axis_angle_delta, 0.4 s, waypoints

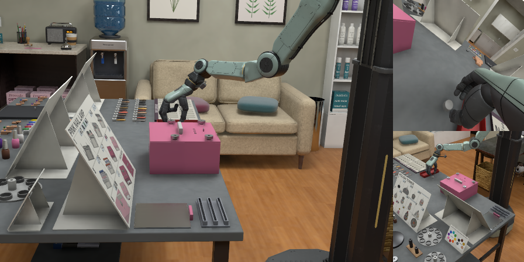R 597 -376 56, 0 0 -100, 100 -1 0, 36, tips 19 29 148, 31 84 150, 8 84 149, -13 48 79. Base. Camera 698 1607 577, -10 -96 -27, -100 9 4

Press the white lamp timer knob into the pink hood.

position: 0.1 -0.1 -0.4; rotation: -0.64 0.02 0.76 0.6; gripper: 3.9; thumb: 0.0 -0.3 0.1; index: 0.0 0.1 0.1; middle: 0.0 0.1 0.1; ring: 0.0 0.0 0.0
base: 0.0 0.0 0.0
